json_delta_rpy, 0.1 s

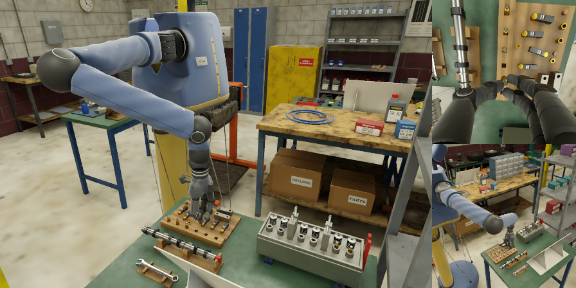R 533 -497 95, 0 -1 -100, -20 98 -1, 0, tips 0 -11 176, 15 14 179, -15 7 176. Camera 1124 -1099 763, -59 70 -41, 77 64 -2

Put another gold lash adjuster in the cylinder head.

{"arm": {"position": {"x": 21.1, "y": 7.3, "z": 10.0}}}
